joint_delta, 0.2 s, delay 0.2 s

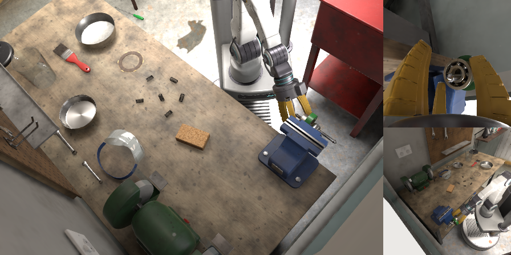R joints -23 -8 137 5 1, 419 156 26, 66 28 -70, -39 92 1, 69. Torso joints 298. Camera 958 -56 1129, -43 -13 -89, -1 99 -14

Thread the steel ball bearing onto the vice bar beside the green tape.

R503442502560490498
